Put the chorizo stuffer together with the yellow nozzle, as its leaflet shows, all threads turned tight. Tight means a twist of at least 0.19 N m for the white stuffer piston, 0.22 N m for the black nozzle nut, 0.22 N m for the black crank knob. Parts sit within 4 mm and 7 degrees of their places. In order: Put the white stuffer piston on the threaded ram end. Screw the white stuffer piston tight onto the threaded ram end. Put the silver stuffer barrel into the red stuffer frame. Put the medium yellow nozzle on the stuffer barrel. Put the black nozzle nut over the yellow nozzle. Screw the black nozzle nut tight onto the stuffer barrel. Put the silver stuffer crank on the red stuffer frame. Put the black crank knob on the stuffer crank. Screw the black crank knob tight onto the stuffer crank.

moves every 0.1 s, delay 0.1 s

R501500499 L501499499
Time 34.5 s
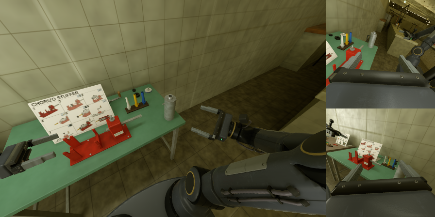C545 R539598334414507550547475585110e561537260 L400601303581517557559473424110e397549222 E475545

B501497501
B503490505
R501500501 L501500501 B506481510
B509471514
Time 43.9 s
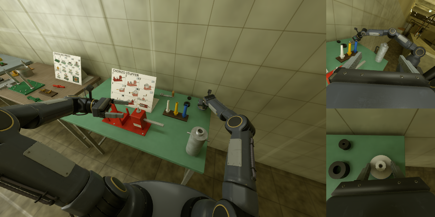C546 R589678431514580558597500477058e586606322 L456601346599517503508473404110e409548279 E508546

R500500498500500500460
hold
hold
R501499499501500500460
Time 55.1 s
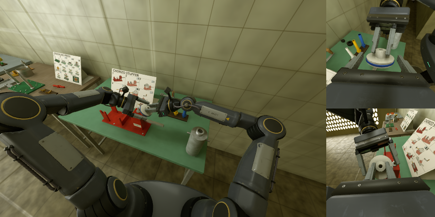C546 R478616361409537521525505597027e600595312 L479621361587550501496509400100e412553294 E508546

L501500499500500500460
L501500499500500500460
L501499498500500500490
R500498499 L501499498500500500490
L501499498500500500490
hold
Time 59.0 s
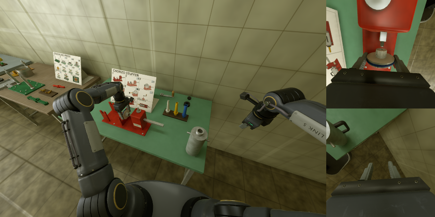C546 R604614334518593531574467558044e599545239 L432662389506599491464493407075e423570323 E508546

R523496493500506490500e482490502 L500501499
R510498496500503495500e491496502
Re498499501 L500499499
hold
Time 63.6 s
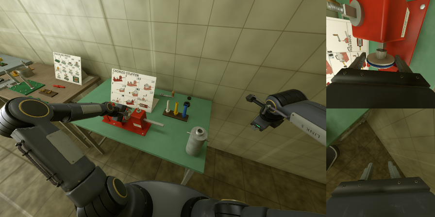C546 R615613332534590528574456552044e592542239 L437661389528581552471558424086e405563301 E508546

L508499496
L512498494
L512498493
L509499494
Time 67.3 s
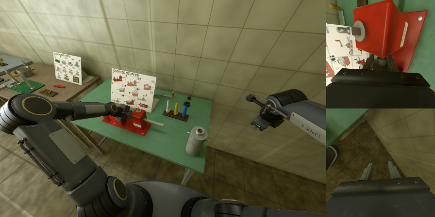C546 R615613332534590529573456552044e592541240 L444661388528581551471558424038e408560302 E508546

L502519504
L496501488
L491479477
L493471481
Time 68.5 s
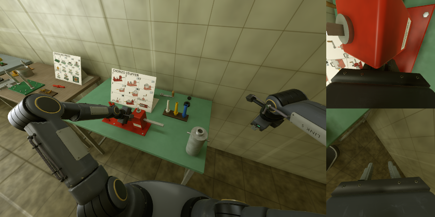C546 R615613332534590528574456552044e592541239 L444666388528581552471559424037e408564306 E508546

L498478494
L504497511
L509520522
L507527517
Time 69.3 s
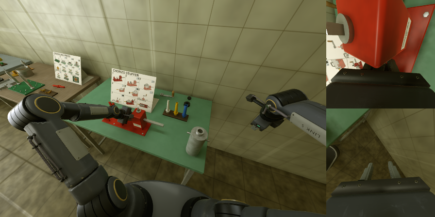C546 R615613332534590528574456552044e592541239 L444666388528581552471559424037e408564306 E508546

L495485486
hold
hold
L501497503
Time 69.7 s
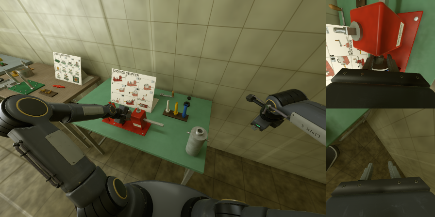C546 R615613332534590528574456552044e592541239 L442660384528580552471559425037e407559299 E508546

L503496510
L507510518
L508526520
L505525511
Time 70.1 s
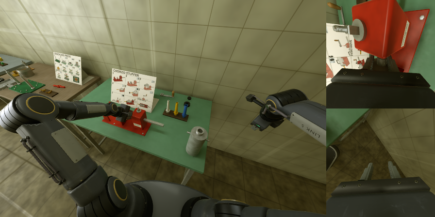C546 R615613332534590529573456551044e592541240 L444663390528581551471558424037e409561303 E508546

L499512496
L493490481
L491472477e491483470
L495473486e495486477
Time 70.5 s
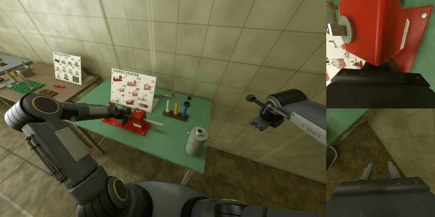C546 R615613332534590528574456552044e592541239 L443664387528581552471559424037e408563305 E508546

L501486502e502496497
L507509518
L509527522
L505524511
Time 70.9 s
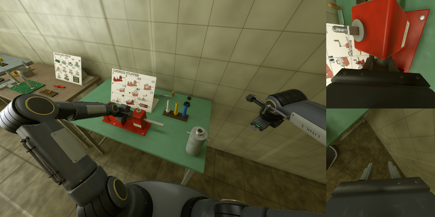C546 R615613332534590529573456552044e592542240 L444663390528581551471558424037e408561303 E508546

L498511496
L492490481
L490473476
L495474487
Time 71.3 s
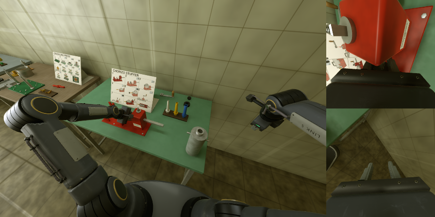C546 R615613332534590528574456552044e592541239 L443664387528581552471559424037e407563305 E508546

L501486502
L507508517
L509526522
L508521517
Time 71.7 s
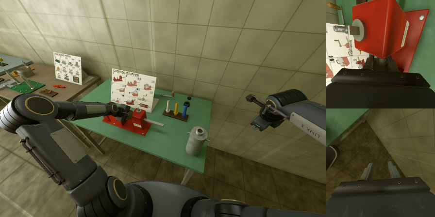C546 R615613332534590529573456552044e592542240 L444663389528581551471558424037e408561303 E508546

L500500500500500500500
hold
hold
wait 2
L501500501501500500540
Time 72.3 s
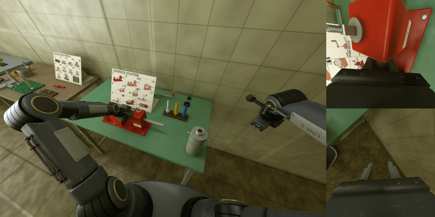C546 R615613332534590528574456552044e592542240 L444664390528582551471557423037e409562305 E508546

L501500501501500500540
L501500501501500500540
L501500501501500499540
L501500500500500499540
L500500498500500500534
hold
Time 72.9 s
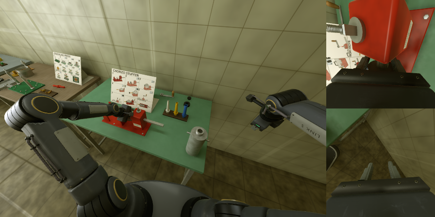C546 R615613332534590528574456552044e592542239 L444664390528581551471558423068e408563305 E508546

L500499499
L499499499
L496496496499501500500
L491492492498501500500
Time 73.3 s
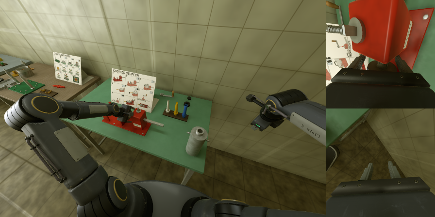C546 R615613332534590528574456552044e592541239 L444664390528581551471558424088e409562305 E508546

L487493495495500502500
L485497500491500503500
L490499503492500503500
L495499501
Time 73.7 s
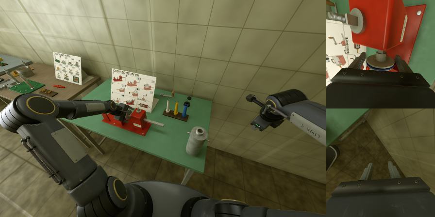C546 R615613332534590528574456552044e592542239 L439662388526586544469551420088e408561304 E508546

L499499499
hold
hold
hold
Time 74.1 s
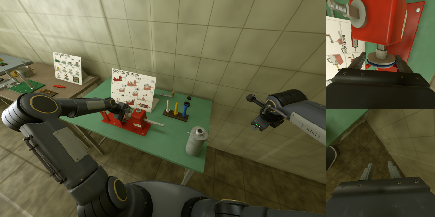C546 R615613332534590528574456552044e592542239 L438662389525588541469548418088e409561304 E508546

hold
L499499499
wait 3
L500499499500500500460
L500499499500500500460
L500499499500500500460
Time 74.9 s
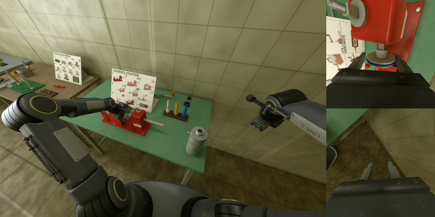C546 R615613332534590528574456552044e592542239 L438662389525588541469548418088e409561304 E508546

L500499499500500500460
L501499500500500500490
L501499500500500500490
L501499500504500498490
L501499501513500495500
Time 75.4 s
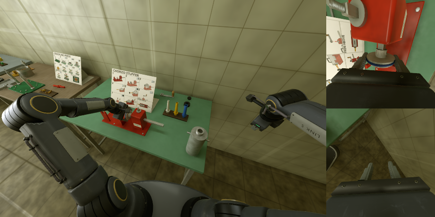C546 R615613332534590528574456552044e592542239 L438662389525588541469548418075e409561305 E508546

L502498502522500492500
L502498502526500490500
L502497502527500489500
L502496501529500489500
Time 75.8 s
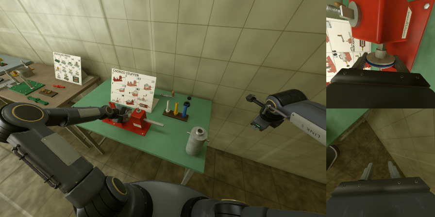C546 R615613332534590528574456552044e592542239 L438662389533573560474568432076e400566299 E508546

L500494500525500491500
L500495499516499494500
hold
L500497499
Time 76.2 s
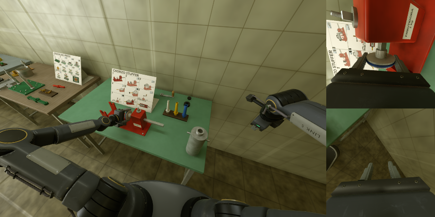C546 R615613332534590528574456552044e592542239 L438661390538553576481585451075e383585290 E508546

hold
L500497499504500498535
hold
hold
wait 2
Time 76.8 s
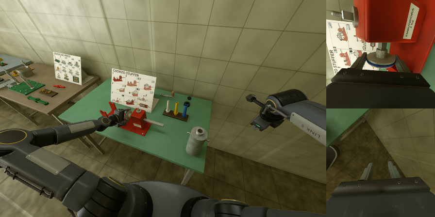C546 R615613332534590528574456552044e592541239 L438660390538552577481586452087e382586289 E508546

L500500499502500499500
hold
hold
L499496495
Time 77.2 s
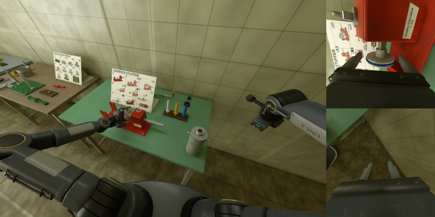C546 R615613332534590528573456552044e592542239 L438661390539549578483587454110e380589288 E508546

L493489484
L488480473
L487471466498501501500
L498467468495501501500
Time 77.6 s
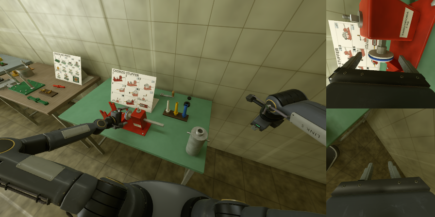C546 R615613332534590528574456552044e592542239 L435656384539549578483587454110e379586280 E508546

L522466476490502501500
L543469483487503502500
L553474485486504502500
L553479484486503502500
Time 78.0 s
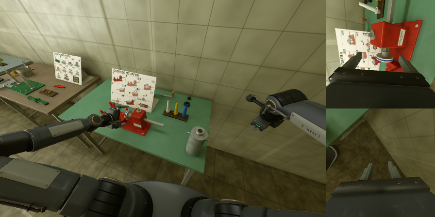C546 R615613332534590528573456552044e592542239 L443642373540560570479580443110e391563274 E508546

L554481482486503502500e551461508
L551483482488503502500e540473505
L550485482488503502500e532482505
L551485482488502502500e525488507
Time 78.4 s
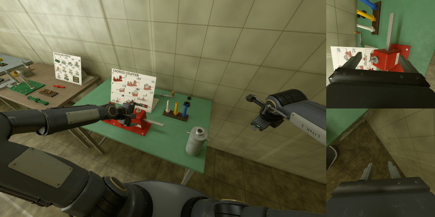C546 R615613332534590528574456552044e592542239 L465635366540573554474566430110e412546278 E508546

L552486481488502502500
L555486479488503503500
L556487478487503503500
L556487478487502502500
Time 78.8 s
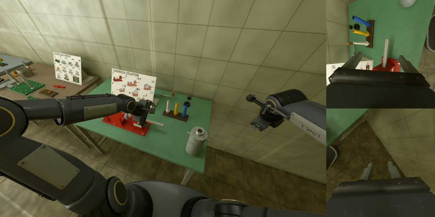C546 R615613332534590528574456552044e592542239 L488629358539584539469551420110e421543282 E508546

L556488477487502502500
L556488476488502502500e522507534
L555489476488502503500e526509535
L555490476488502503500e532510535
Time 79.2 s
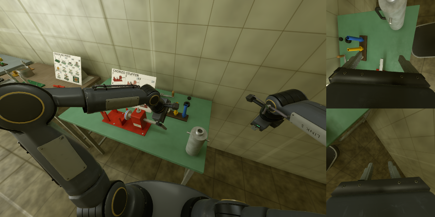C546 R615613332534590528574456552044e592541239 L512624349536591521465534413110e429544295 E508546

L555491475487503503500
L553492475487503502500
L547495476488502502500
L539497480490502502500
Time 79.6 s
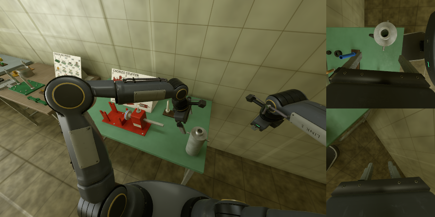C546 R615614332534590528574456552044e592541239 L535620339532595502461515409110e445549309 E508546

L529501484492501502500
L520504489493501502500
L510503493
L502501497
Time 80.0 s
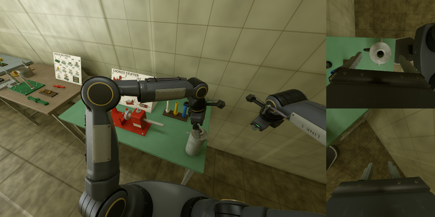C546 R615614332534590528574456552044e591541239 L549621332528595489459501409110e458554315 E508546

L499500499
L499500499
L500500499499500500500
hold
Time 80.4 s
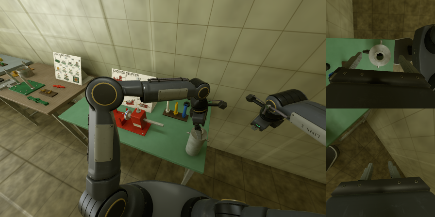C546 R615614332534590528574456552044e592541239 L550621331528595488459500409110e459554316 E508546

hold
hold
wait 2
L497499499
hold
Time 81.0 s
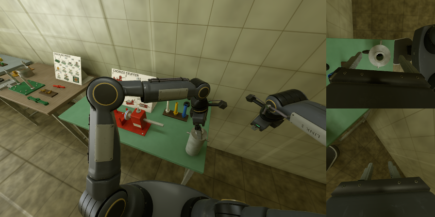C546 R615614332534590528574456552044e592541239 L550621331528595487459499409110e460554316 E508546

hold
hold
L499509500e499505506
L499520500501501500500
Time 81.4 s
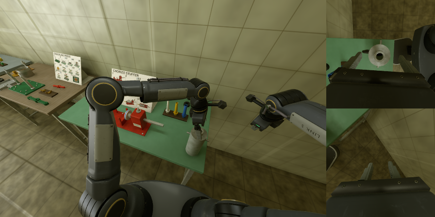C546 R615614332534590528574456552044e592541239 L550621331528595487459500409110e459554316 E508546

L499528500
L499532500500501500500
L498530500500501499500
L498527500
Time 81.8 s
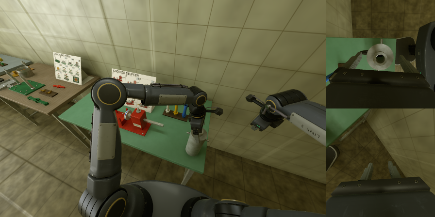C546 R615614332534590528574456552044e592542239 L550633332528595487458500409110e460557319 E508546

L498519500500501500500
L499513499
L499507499
L499503499e499504503
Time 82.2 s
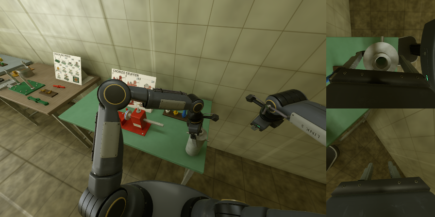C546 R615614332534590528574456552044e592542239 L550642332528595486456500410110e461560322 E508546

L499501499
hold
L499500499
hold
hold
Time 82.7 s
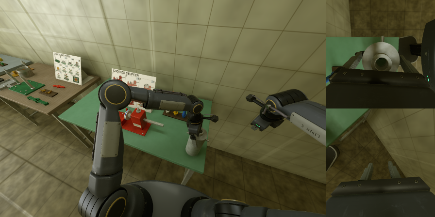C546 R615613332534590528574456552044e591541239 L550643332528595486456500410110e461561323 E508546

hold
L499499500501500500460
L499499500501500500460
L499499499500500500460
L499499499500500500460
L499499499500500500460
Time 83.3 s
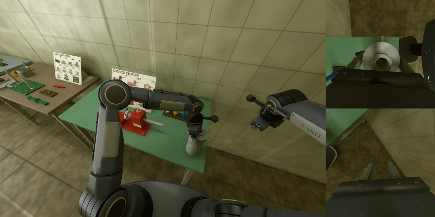C546 R615613332534590528574456552044e591541239 L550643332528595487456500410087e462561322 E508546

L499499499500500500490
L499492499500500500490
L499480499500500500490
L495466500500503496500
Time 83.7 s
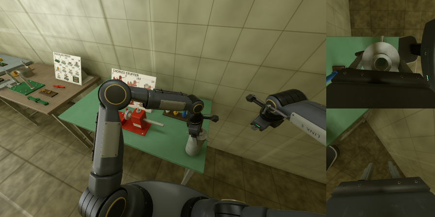C546 R615614332534590528574456552044e591541239 L550641332527595487456500410086e461561322 E508546

L487456500501507491500
L476456502502510488500e456492492
L467462502502513486500
L460468503502515483500
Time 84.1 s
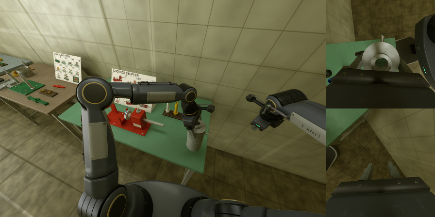C546 R615613332534590528574456552044e591541239 L543625333538591484447507416086e450556319 E508546

L457470503503514482500
L456473503504513483500
L456474503505513483500e448509482
L456475504505513482500e450514482
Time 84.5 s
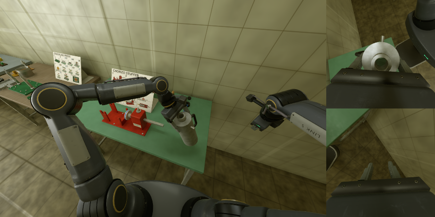C546 R615613332534590528574456552044e592542239 L525613334556580479435527429086e426557311 E508546

L454475504506513482500e452517480
L455476504507512481500e456520480
L455476503508511480500e458525482
L456477503508510480500e460529484
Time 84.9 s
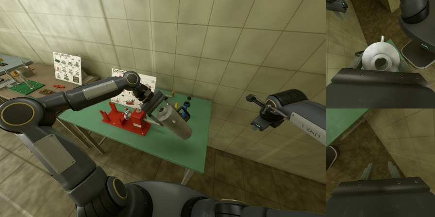C546 R615613332534590528574456552044e592541239 L506603336571565474433551446086e405563303 E508546

L460480503508509482500e467531488
L465482503508508482500
L473485502507506484500
L483489501505504488500
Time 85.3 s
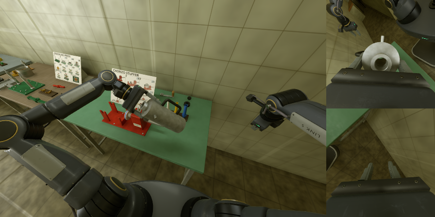C546 R615613332534590528574456552044e592541239 L490595337582549471443572461086e391575296 E508546

L493494500502502493500
hold
L500498499
hold
L500498499500500498500 B500502500
